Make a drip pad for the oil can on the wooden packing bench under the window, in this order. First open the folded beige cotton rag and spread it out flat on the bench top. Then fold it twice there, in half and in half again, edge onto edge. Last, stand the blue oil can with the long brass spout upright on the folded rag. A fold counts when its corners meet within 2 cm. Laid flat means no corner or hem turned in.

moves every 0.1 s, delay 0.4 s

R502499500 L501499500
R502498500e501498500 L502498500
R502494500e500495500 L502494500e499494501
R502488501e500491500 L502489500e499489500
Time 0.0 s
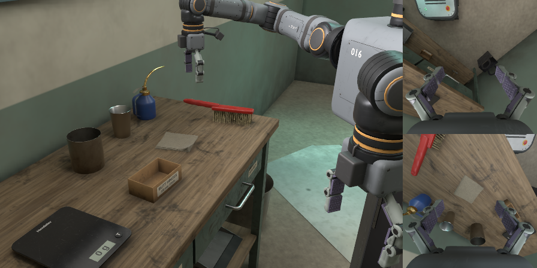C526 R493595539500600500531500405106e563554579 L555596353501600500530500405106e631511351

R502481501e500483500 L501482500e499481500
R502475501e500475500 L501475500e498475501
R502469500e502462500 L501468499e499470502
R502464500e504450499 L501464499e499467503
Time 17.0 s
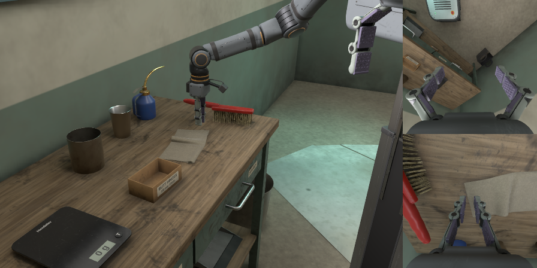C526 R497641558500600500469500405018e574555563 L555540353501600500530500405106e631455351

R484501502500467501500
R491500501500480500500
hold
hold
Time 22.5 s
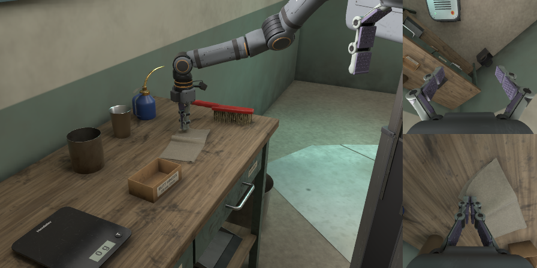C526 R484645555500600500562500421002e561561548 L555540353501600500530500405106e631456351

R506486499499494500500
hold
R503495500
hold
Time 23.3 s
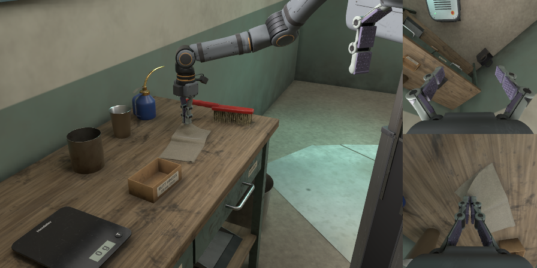C526 R486639554500600500568500427002e565560553 L555540353501600500530500405106e631456351

R521488456501472500500
R543480450501459500500
R569482455500449500500
R589492466500442499500
R598511488499439499500
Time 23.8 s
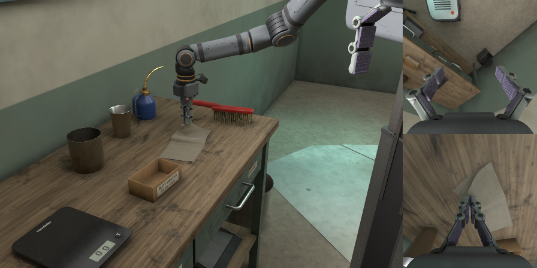C526 R486639553500600499570500429002e565560553 L555540353501600500530500405106e631456351

R596525508499438498500
R579528526498443498500
R557522533499451498500
R533512528499467499500
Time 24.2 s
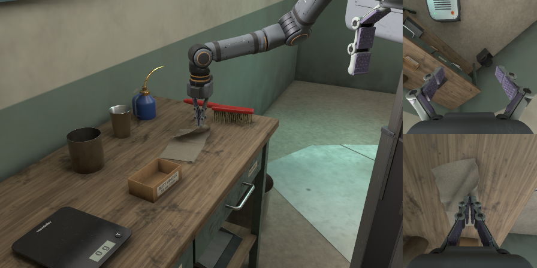C526 R502634538499600502595501469001e579559560 L554540353501600500530500405106e631456351

R517505518499481499500
hold
R504499503500497499525
R502499501
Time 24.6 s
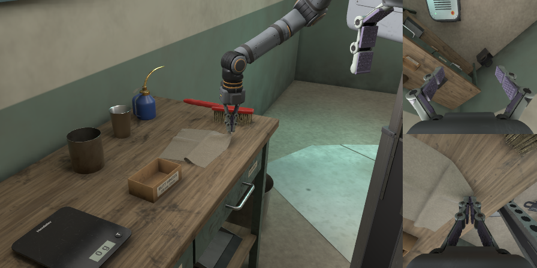C526 R527642542499600501596500529001e591545573 L555540353501600500530500405106e631455351

hold
hold
hold
hold
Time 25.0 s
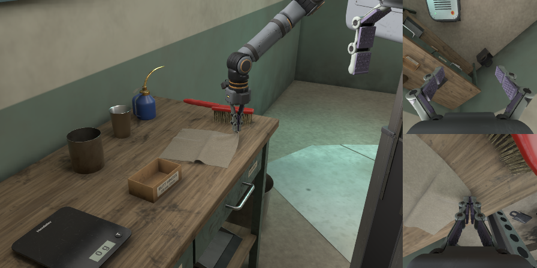C526 R531643546500600500590500544001e590539576 L555540353501600500530500405106e631455351

hold
hold
R501498500
R501495500
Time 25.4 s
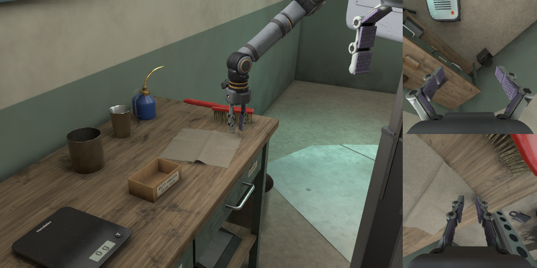C526 R531643547500600500590499544026e590539576 L555540353501600500530500405106e631455351

R501492500
R501491500
R501491500
hold
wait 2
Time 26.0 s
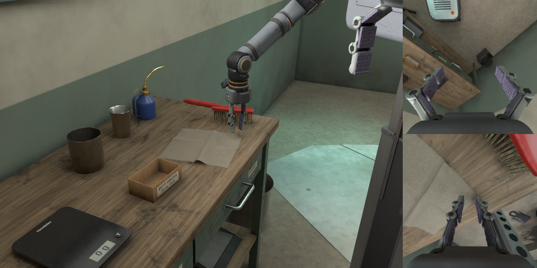C526 R531642547500600500590499544026e589538577 L555540353501600500530500405106e631455351

hold
hold
R500499498500499500497
R499500496500499500491
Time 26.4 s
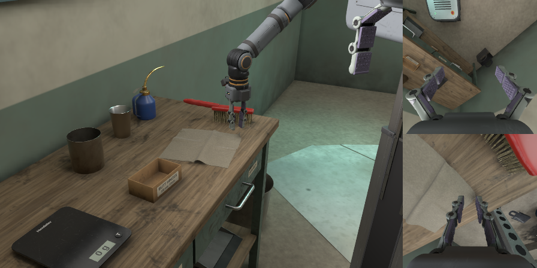C526 R531640547500600500590499544026e587534579 L555540353501600500530500405106e631455351

R496502493500498500500
R495506491500497500489
R494511490501497499500
R494516491501497499500
R496518492501498498500
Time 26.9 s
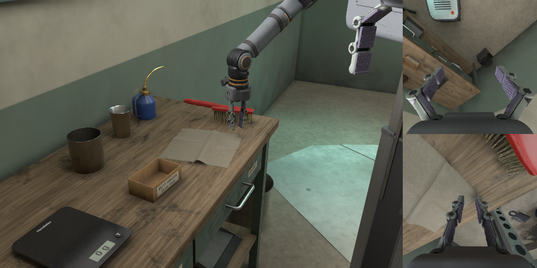C526 R531640546501600500589499545025e587535578 L555540353501600500530500405106e631455351

R498519495
R499515497
R501511499500500500510
R503505501
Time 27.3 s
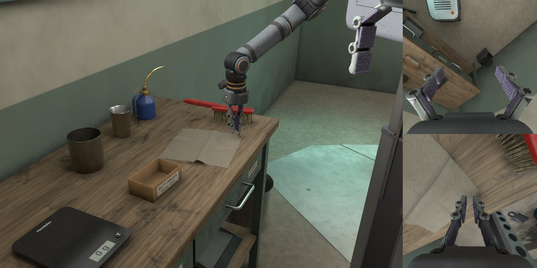C526 R529643544501600501588498547014e591545573 L555540353501600500530500405106e631455351

R506502502500500501520
R507501504500500502500
R508501504499500502512
R508501505499500502500
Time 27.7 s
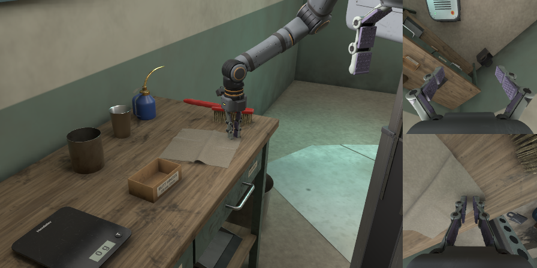C526 R528648542503600501588497548014e594553567 L555540353501600500530500405106e631455351

R508501505499500502515
R508501505
R508502504
R507501503
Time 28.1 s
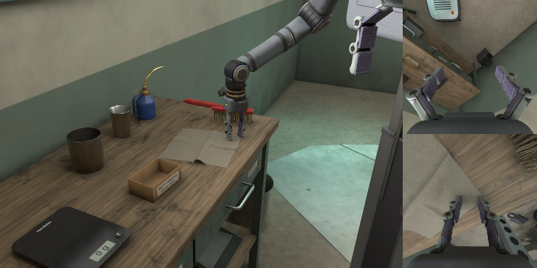C526 R529649543501600501588498548039e594552568 L555540353501600500530500405106e631455351

R505500502
R503498502
R502494501500500500493
R503488502
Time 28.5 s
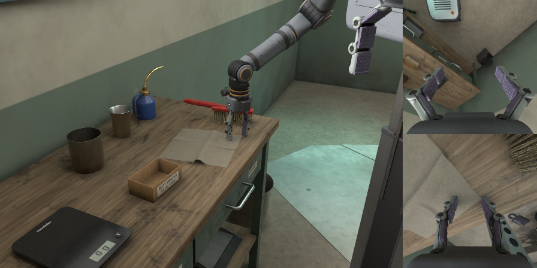C526 R531649544500600500588500548054e595549570 L555540353501600500530500405106e631455351

R505482503500500500490
R509479505500500500485
R512479506500500500480
R513483506
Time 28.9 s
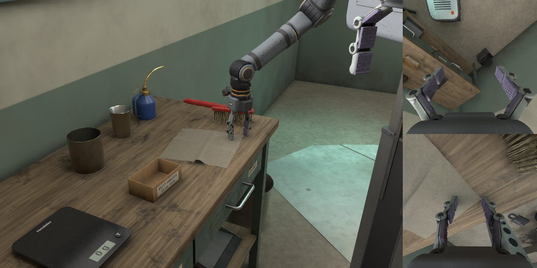C526 R532649545500600500588500548054e595547571 L555540353501600500530500405106e631455351

R513488505
hold
R506496502499500499500
R503498501
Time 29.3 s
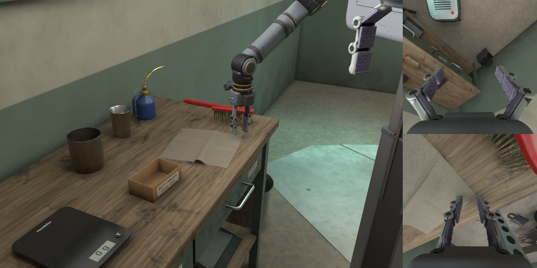C526 R534643546499600501588501548027e591537577 L555540353501600500530500405106e631455351

hold
hold
hold
R500502500
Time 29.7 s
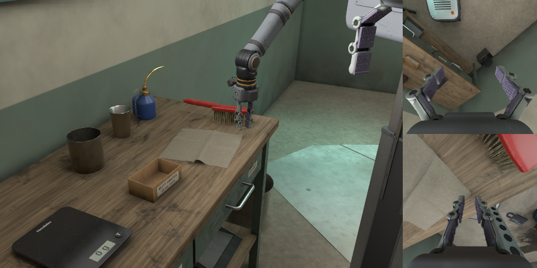C526 R537641547499600500588501548024e584527581 L555540353501600500530500405106e631455351

R499505500500500500503
R497511499
R496515499500500500504
R496517499
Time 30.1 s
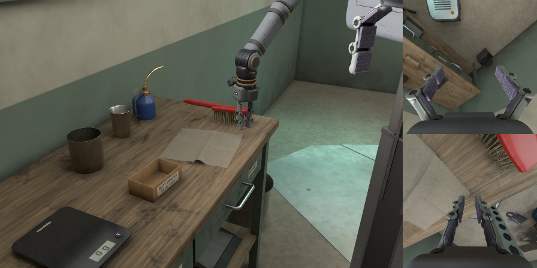C526 R537641547500600500588500548024e584526581 L555540353501600500530500405106e631455351

R497516498
R499513498
R500509499
R500505499
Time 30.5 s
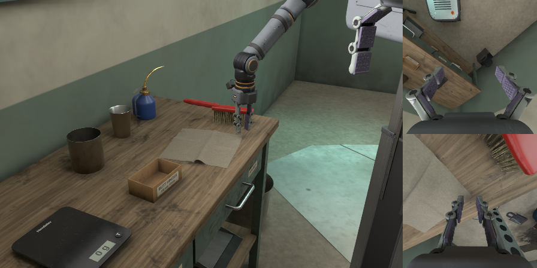C526 R536644548500600500588500548028e589533579 L555540353501600500530500405106e631455351

R501502500501500501472
R501500501
R500500501
R500500502500500500500
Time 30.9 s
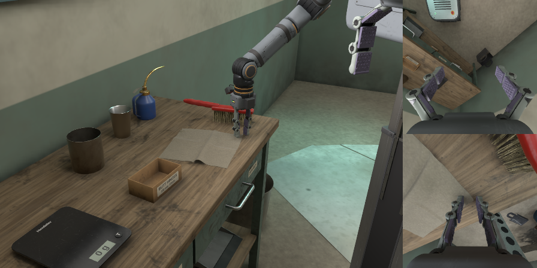C526 R535648547500600500588500548028e594542575 L555540353501600500530500405106e631455351

hold
hold
hold
hold
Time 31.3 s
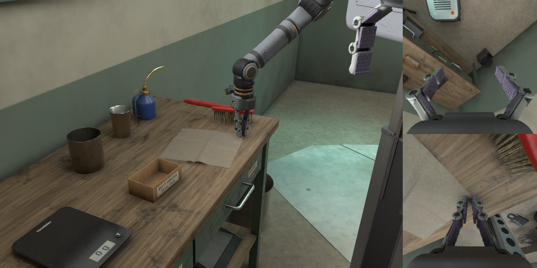C526 R535649547500600500588500548003e595543574 L555540353501600500530500405106e631455351

R501499500
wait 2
R496492490500506500500
R490483480500514500500
R477472470500524500500
R463464465500532500500
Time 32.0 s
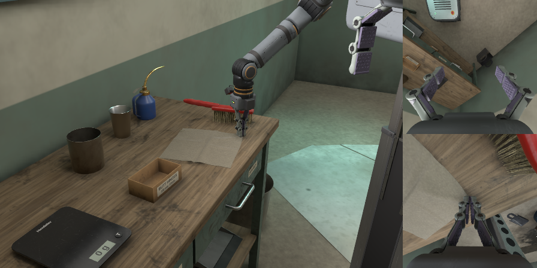C526 R535649547500600500588500548001e595543574 L555540353501600500530500405106e631455351

R442460467500541500500
R423462475500548500500
R405473494500554500500
R397489515500558501500
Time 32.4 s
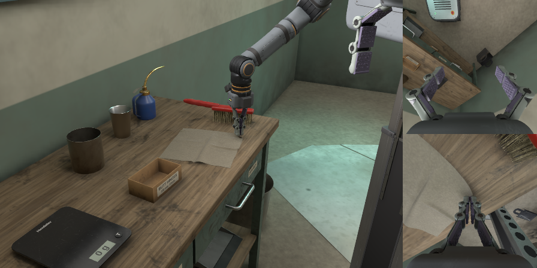C526 R531644542500600500594500534001e594544574 L555540353501600500530500405106e631455351

R406510537500559501500
R421527555500558501500
R447532563501553501500
R471528565501547501500
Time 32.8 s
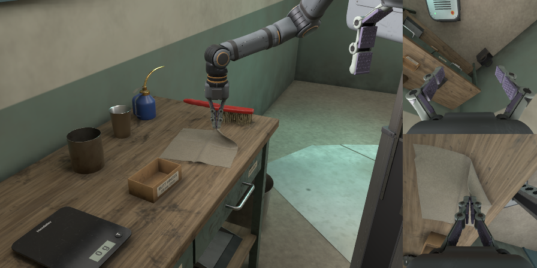C526 R508634536501600500599499486001e584555565 L555540353501600500530500405106e631455351

R490519552502535502500
hold
hold
R502501507501504501500
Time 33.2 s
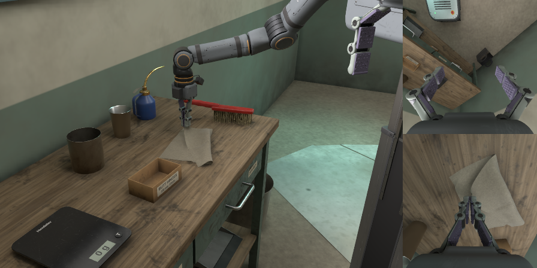C526 R484640551502600499574498433001e564561550 L554540353501600500530500405106e631456351

hold
hold
hold
R502499501500500500510
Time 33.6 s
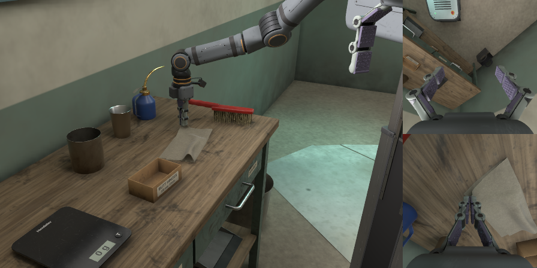C526 R483644561500600500557500418001e559559550 L555540353501600500530500405106e632456351

R502499501500500500509
hold
hold
R501499500500500500513
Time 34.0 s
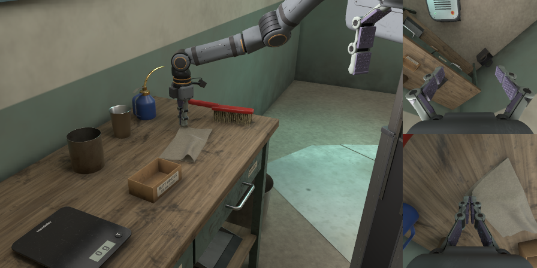C526 R483644562500600500555500417001e558559550 L554540353501600500530500405106e631456351

hold
hold
hold
hold
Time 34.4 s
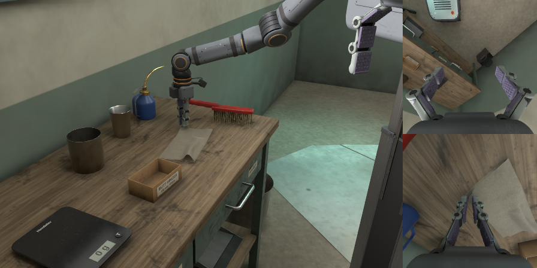C526 R483644562500600500555500417010e559559550 L555540353501600500530500405106e631456351

hold
R501497499
R502494495500498500500
R503489488500495500492
R505486474500489500500
R507485457500483500490
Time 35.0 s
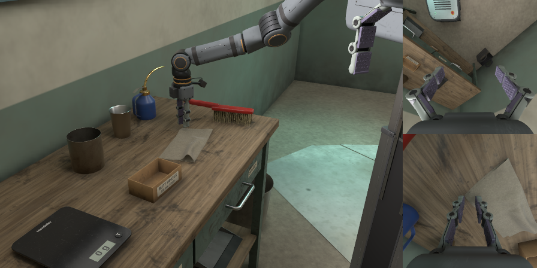C526 R483644562500600500555500417024e558559550 L555540353501600500530500405106e631456351

R509487440500476500500
R511491428500471499500
R512495420500469499500
R512497417499467500500
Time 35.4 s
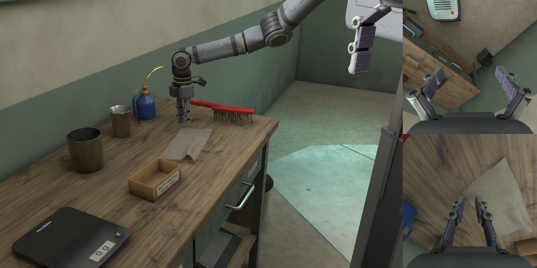C526 R483642559500600500559500419024e560559551 L555540353501600500530500405106e631456351

R512499419499468500500
R512500422499469500500
R510501434500474500500
R508501448500479500500
